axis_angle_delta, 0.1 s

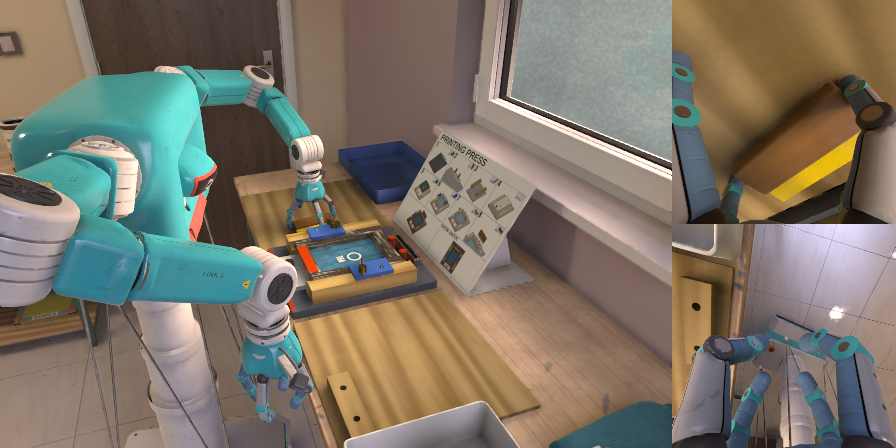R 272 -441 122, 0 0 -100, -94 34 0, 40, tips 0 -27 123, 27 0 123, 0 27 123, -27 0 123. L 365 295 22, 0 0 -100, 95 31 0, 118, tips 0 67 123, 91 0 113, 0 -65 123, -92 0 112. Base. Camera 321 -985 703, 8 87 -48, 99 -11 -3

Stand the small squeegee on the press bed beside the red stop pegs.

right gripper: 4.1; thumb: 0.0 0.0 -0.1; index: 0.0 0.0 0.0; middle: 0.0 0.0 0.0; ring: 0.0 0.0 0.0
left position: 0.0 0.0 0.6; rotation: -0.25 0.97 0.08 0.1; gripper: 10.3; thumb: 0.0 -0.2 0.0; index: -0.1 0.0 0.0; middle: 0.0 0.3 0.1; ring: 0.2 0.0 0.2
base: 0.0 0.0 0.0
